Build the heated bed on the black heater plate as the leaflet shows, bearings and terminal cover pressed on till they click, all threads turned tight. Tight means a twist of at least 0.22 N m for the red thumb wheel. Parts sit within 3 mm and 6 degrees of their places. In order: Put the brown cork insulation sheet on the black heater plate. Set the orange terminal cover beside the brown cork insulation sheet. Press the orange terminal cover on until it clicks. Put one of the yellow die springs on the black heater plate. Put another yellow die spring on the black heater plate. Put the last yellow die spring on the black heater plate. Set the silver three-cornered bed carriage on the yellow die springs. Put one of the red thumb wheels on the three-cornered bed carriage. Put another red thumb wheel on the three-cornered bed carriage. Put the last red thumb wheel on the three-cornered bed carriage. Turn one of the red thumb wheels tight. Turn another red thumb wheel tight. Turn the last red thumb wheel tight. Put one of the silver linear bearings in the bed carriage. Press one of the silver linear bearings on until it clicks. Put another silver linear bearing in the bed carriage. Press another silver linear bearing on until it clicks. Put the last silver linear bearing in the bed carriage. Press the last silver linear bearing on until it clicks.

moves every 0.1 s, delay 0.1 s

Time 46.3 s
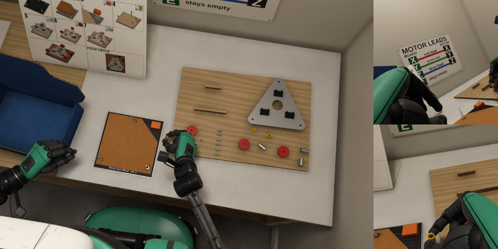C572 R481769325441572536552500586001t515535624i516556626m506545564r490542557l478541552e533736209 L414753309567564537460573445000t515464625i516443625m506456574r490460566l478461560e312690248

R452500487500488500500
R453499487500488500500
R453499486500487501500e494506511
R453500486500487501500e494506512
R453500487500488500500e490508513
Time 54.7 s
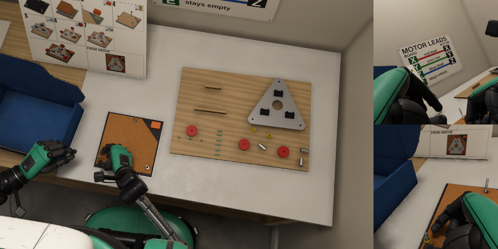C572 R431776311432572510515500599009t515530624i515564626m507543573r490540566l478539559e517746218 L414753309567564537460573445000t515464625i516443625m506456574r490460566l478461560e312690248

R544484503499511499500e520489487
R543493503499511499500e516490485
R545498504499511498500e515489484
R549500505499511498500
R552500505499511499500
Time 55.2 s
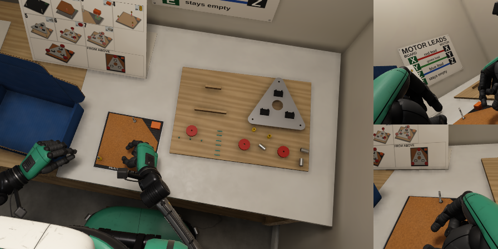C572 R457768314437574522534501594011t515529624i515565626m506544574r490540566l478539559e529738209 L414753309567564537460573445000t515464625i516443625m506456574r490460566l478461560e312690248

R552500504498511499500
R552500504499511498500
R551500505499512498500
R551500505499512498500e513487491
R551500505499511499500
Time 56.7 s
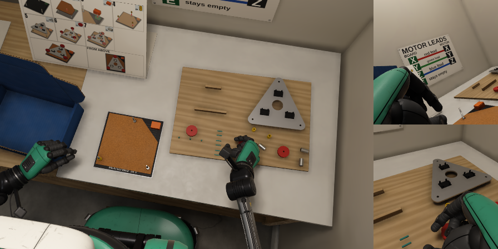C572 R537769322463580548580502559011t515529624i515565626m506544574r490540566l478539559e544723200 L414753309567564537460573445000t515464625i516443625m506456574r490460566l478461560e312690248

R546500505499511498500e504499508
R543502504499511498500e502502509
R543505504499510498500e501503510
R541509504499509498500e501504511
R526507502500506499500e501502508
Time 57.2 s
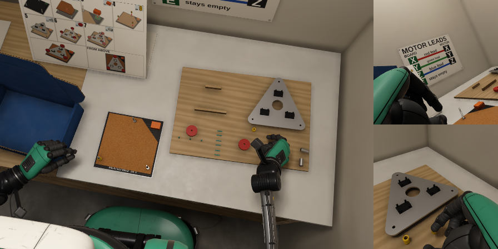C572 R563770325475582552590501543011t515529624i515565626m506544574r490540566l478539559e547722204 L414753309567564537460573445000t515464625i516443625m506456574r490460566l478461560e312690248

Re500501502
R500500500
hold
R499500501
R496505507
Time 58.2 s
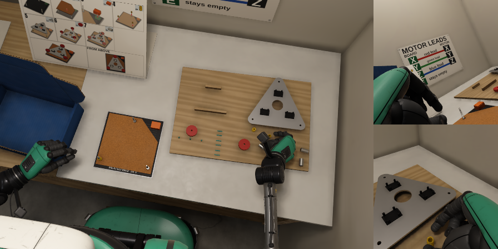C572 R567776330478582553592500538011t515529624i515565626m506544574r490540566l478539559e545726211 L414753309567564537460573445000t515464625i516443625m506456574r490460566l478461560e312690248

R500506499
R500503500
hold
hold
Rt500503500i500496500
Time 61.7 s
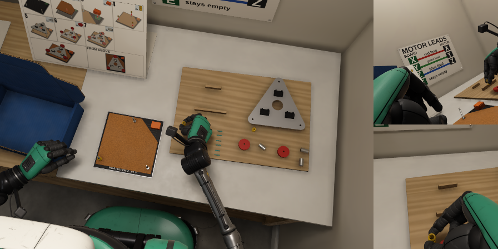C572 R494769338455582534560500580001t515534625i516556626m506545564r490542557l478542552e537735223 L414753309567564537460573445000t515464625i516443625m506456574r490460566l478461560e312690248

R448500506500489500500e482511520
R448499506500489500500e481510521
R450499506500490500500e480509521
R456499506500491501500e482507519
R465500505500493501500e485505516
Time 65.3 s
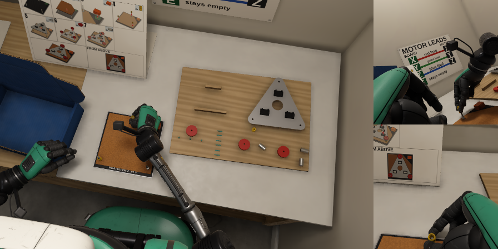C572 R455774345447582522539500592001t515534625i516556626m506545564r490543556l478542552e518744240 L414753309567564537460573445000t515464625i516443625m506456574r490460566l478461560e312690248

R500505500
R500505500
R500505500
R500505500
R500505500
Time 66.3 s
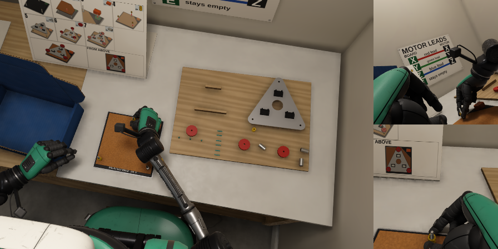C572 R455779345447582522539500592003t515533625i516557626m506545564r490543556l478542552e517744240 L414753309567564537460573445000t515464625i516443625m506456574r490460566l478461560e312690248

Rt501498500i500502500
Rt500496500i499505500m500500501r500500501
Ri499506500m500500502r500499504l501498503
Rt499499500m500498505l500499503
Rm500499504r501497504l500498506
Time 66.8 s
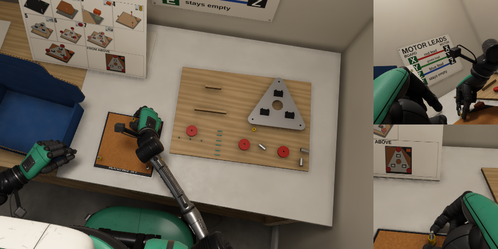C572 R455779345447582522539500592010t515529625i515563626m507545566r490541560l478540554e517744240 L414753309567564537460573445000t515464625i516443625m506456574r490460566l478461560e312690248

Rt500501500m500499507r500499505
Rr500499505l501499504
Rm500500505r500501503
Rr500500502
hold
hold
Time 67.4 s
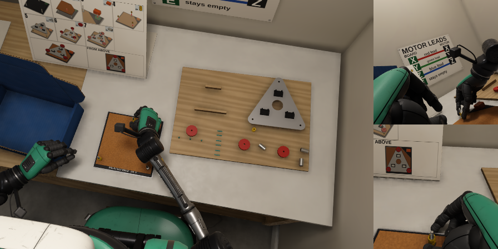C572 R455779345447582522539500592009t515530625i515564626m507544574r490540565l479539559e517744240 L414753309567564537460573445000t515464625i516443625m506456574r490460566l478461560e312690248

R504492498
R510483496
R523478494500503500500t500498500i500501500e519494493
R537477494501507500500e523492487
R543483494501510501500e520493483
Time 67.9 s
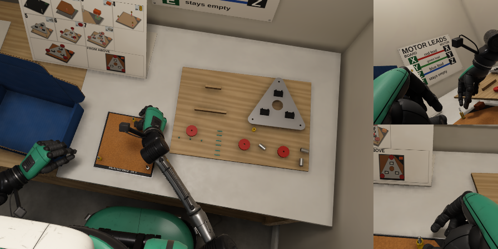C572 R461772343448582524542500591010t515529625i515565626m507544574r490540566l479539559e521743238 L414753309567564537460573445000t515464625i516443625m506456574r490460566l478461560e312690248

R542492494501511501500e516495481
R543498494501511501500
R546499494501511501500
R548500493501511501500
R549501493501511501500
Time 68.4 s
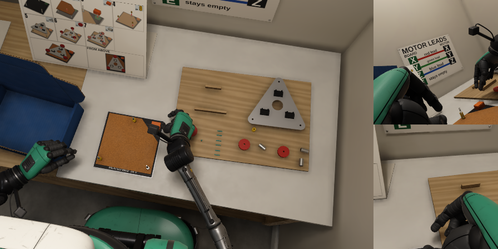C572 R485768340453580536559499581012t515528625i515565626m507544574r490540566l479539559e530740228 L414753309567564537460573445000t515464625i516443625m506456574r490460566l478461560e312690248

R550500493501511501500e515489481
R550500493501511501500e515488482
R549500493501511500500
R549500493501511500500
R549500493501511501500
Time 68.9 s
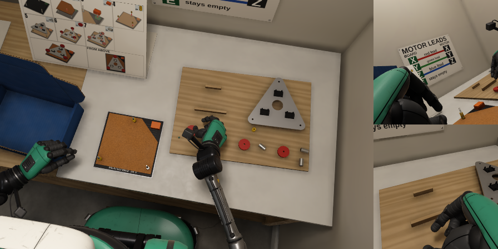C572 R512768337460579546574499567012t515528625i515565626m507544574r490540566l479539559e538734217 L414753309567564537460573445000t515464625i516443625m506456574r490460566l478461560e312690248

R550501493500511501500
R549500493500511501500e508490489
R548500493501511501500e507491490
R546500494501511500500e503495492
R541502494501511500500e500499494
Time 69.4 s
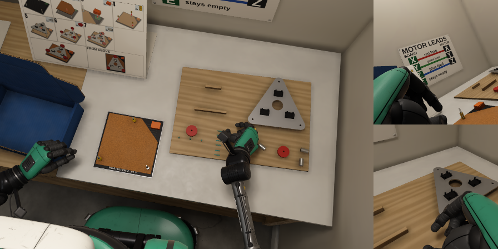C572 R538769333468577554586500551012t515528625i515565626m507544574r490540566l479539559e542729210 L414753309567564537460573445000t515464625i516443625m506456574r490460566l478461560e312690248

R540505494501510501500
R541510494501509501500
R529508496500506500500
hold
hold
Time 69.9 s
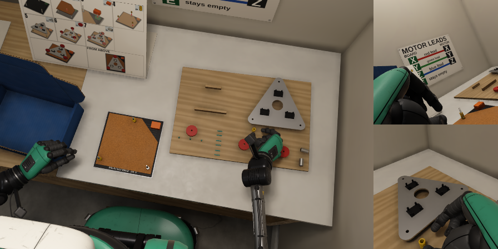C572 R557772331475577559592500538012t515528625i515565626m507544574r490540566l479539559e542729208 L414753309567564537460573445000t515464625i516443625m506456574r490460566l478461560e312690248

R499499500
hold
hold
R497505507
R494510513
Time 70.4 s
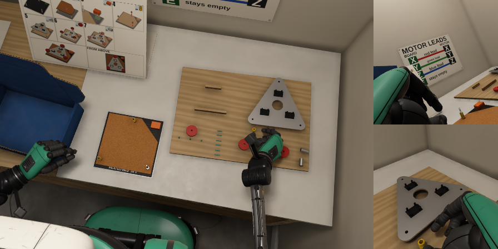C572 R557772331476577559592500538012t515528625i515565626m507544574r490540566l479539559e542729208 L414753309567564537460573445000t515464625i516443625m506456574r490460566l478461560e312690248

R494512513
R496511508
R498510503
R500508500
R500506500
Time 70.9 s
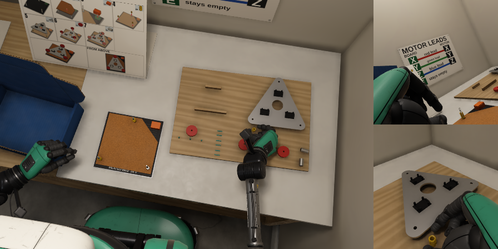C572 R555778336476577559592500538012t515528625i515565626m507544574r490540566l479539559e539733213 L414753309567564537460573445000t515464625i516443625m506456574r490460566l478461560e312690248

R500504500
hold
hold
Rt500504500i500495500
Rt500506500i500493500
Rt500506500i501493500
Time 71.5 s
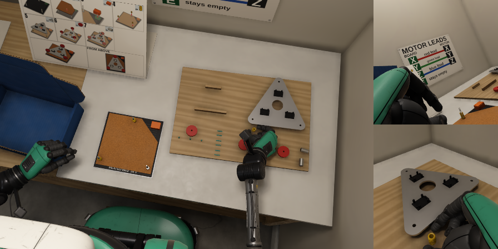C572 R555779336476577559592500538011t515529625i515564626m507544574r490540566l479539559e538733213 L414753309567564537460573445000t515464625i516443625m506456574r490460566l478461560e312690248

Rt500506500i501493500
Rt500506500i501493500
Rt500502499i500496499
Rt501506498i501492497m500500498r500500499l500500499
Rt501509497i502491496m500500497r500500497l501500497
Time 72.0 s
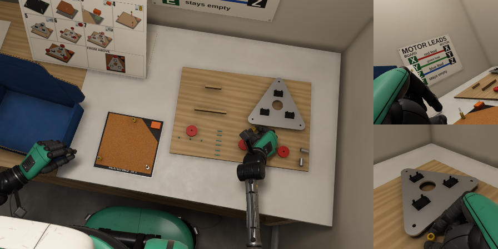C572 R555779336476577559592500538001t515534625i516557627m507544574r490540566l479539559e538733213 L414753309567564537460573445000t515464625i516443625m506456574r490460566l478461560e312690248

Rm500500497
Rt501511497i501491497m500500497r500500497
Rm500500497r500500497l500500498
Rm500500497l500500498
Ri502490497m500500497r500500497l500500498
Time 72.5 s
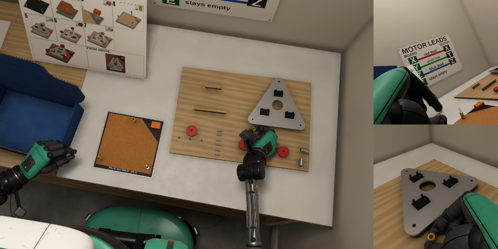C572 R555779336476577559592500538000t515535625i516556626m507544570r490540562l479539556e538733213 L414753309567564537460573445000t515464625i516443625m506456574r490460566l478461560e312690248

R500498500m500500497r500501497l501501498
R498488499501499500500e506494497
R494478497501497500500m500500497l500501498
R480477492500492500500
R466481487499487500500t502510497m500501498r500501499l500501499
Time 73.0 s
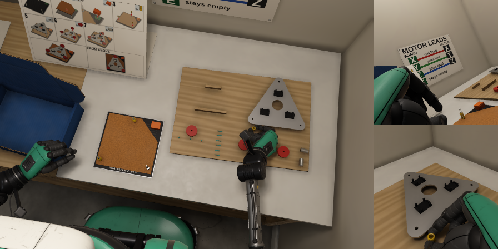C572 R553773335474576559591499541000t514535625i517556626m507544565r490541558l479540552e541730210 L414753309567564537460573445000t515464625i516443625m506456574r490460566l478461560e312690248

R462488485500484500500
R462495485500483500500e513481486
R461499485500483500500r499501499e512482488
R458500484500484501500e510484490
R456500484500484501500
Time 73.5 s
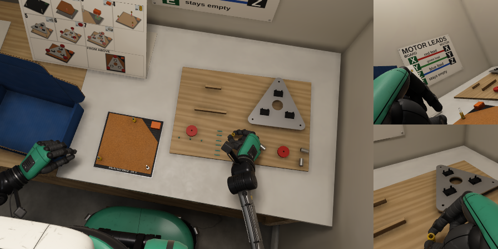C572 R531769326459577549576499565001t515535625i517556626m507545564r490542557l479541552e547721203 L414753309567564537460573445000t515464625i516443625m506456574r490460566l478461560e312690248

R456500484500483500500
R456500483500483500500
R456500483500484501500
R456500484499484501500
R456499484500484500500
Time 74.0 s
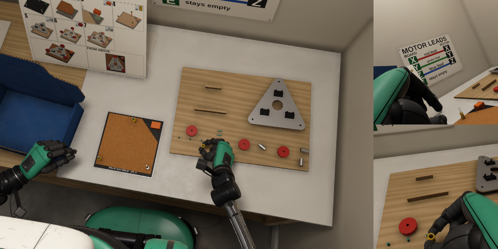C572 R509769318447577536556500583001t515535625i517556626m507545564r490542557l479541552e549717201 L414753309567564537460573445000t515464625i516443625m506456574r490460566l478461560e312690248

R456499484500483500500e509491510
R456500484500483501500e509492513
R457500484500484501500e507496514
R458500485500485500500
R463500487500486500500
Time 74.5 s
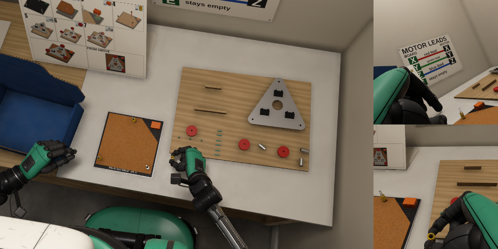C572 R483769307438576517526500597001t515535625i517556626m507545564r490542557l479541552e553715207 L414753309567564537460573445000t515464625i516443625m506456574r490460566l478461560e312690248

R470499489500489500500
R483499493500493500500
R494499498
R500500500
hold
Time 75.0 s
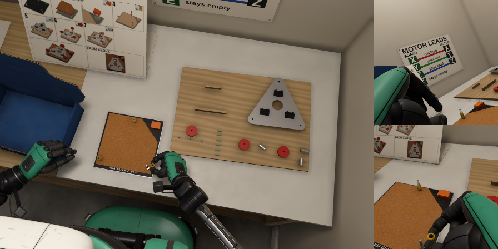C572 R473769303436577508513500599001t515535625i517556626m507545564r490542557l479541552e553716210 L414753309567564537460573445000t515464625i516443625m506456574r490460566l478461560e312690248

R500500500
R497500501t503509498
R495500501
R494500501
R494500500
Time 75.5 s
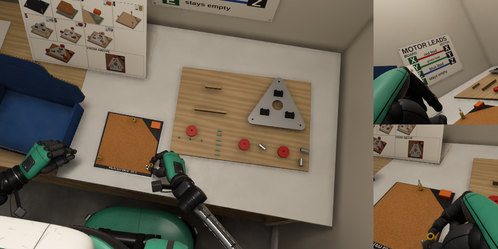C572 R471769303436577508513500599001t516535625i517556626m507545564r490542557l479541552e552717210 L414753309567564537460573445000t515464625i516443625m506456574r490460566l478461560e312690248

R494500501
R494500501
R495500501
R494500500
R495500500
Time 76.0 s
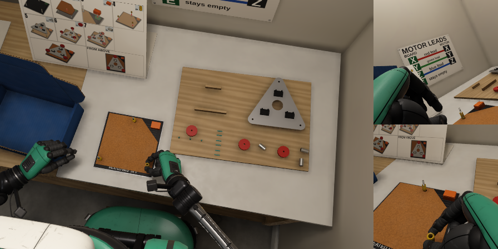C572 R468769304436577508513500599001t516535625i517556626m507545564r490542557l479541552e550720211 L414753309567564537460573445000t515464625i516443625m506456574r490460566l478461560e312690248

R497501500t500510497
R499502500
R500502500
R500502500
R500502500
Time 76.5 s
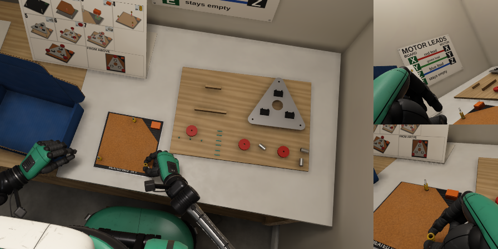C572 R467770304436577508513500599001t516535625i517556626m507545564r490542557l479541552e549722210 L414753309567564537460573445000t515464625i516443625m506456574r490460566l478461560e312690248

hold
R500501500
R500502500
R500504500
R500505500
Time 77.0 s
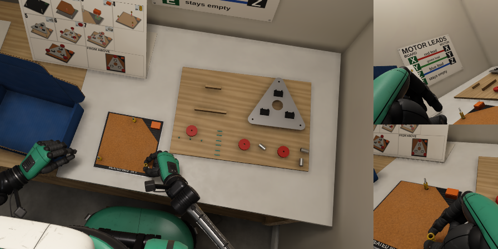C572 R467772304436576508513500599001t515535625i517556626m507545564r490542557l479541552e548723210 L414753309567564537460573445000t515464625i516443625m506456574r490460566l478461560e312690248

R500505500
R500505500
R500505500
R500505500
R500505500
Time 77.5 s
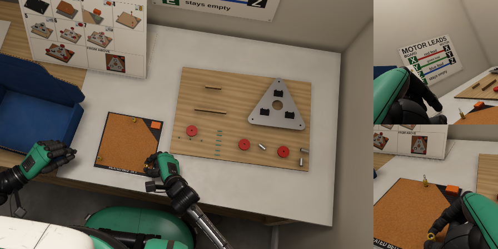C572 R467774304436576508513500599001t515535625i517556626m507545564r490542557l479541552e548723210 L414753309567564537460573445000t515464625i516443625m506456574r490460566l478461560e312690248

R500506500
R500505500
R500505500
R500505500
R500506500
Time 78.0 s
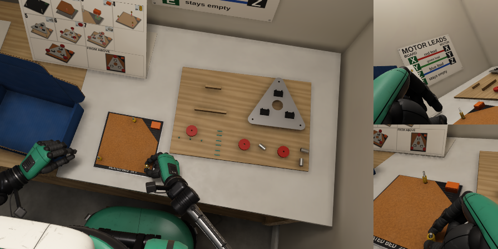C572 R467777304436576508513500599001t515535625i517556626m507545564r490542557l479541552e547724210 L414753309567564537460573445000t515464625i516443625m506456574r490460566l478461560e312690248

R500506500
R500504500t501506498i500494498
Rt500501500i500499500
Rt500499500i500501500
Rt500499500i500501500
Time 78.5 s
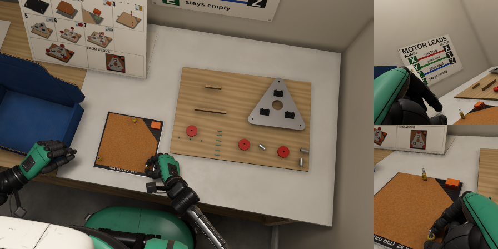C572 R467779304436576508513500599002t515534625i516557627m507545564r490542557l479541552e546725210 L414753309567564537460573445000t515464625i516443625m506456574r490460566l478461560e312690248

Rt500498500i500502500
Rt500498500i500503500
Rt500494499i499507499m500500502r500500502l500499502
Rt500496499i499506499m500499506r500497503l501498503
Rt500498499i499504499m500499505r500499506l500499505
